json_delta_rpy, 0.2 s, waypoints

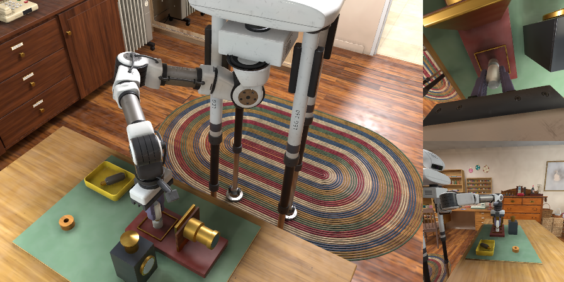R 701 -81 95, 0 1 -100, 99 -17 0, 26. Base. Camera 1250 322 946, -68 -30 -67, -40 92 0

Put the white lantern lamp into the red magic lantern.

{"arm": {"position": {"x": 0.2, "y": -0.3, "z": -1.0}, "rotation": {"roll": -0.7, "pitch": 0.1, "yaw": -29.2}, "grip": 0.18}, "base": {"forward": 0.1, "left": 0.0, "turn_left": 0.0}}
